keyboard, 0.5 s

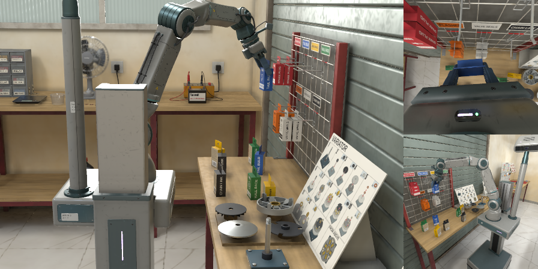R 248 249 2004, 49 87 10, 20 0 -98, 53. Base. Camera 674, 0 24 97, 100 -1 0

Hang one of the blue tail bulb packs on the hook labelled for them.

> d25 r14 w19 e6 x2
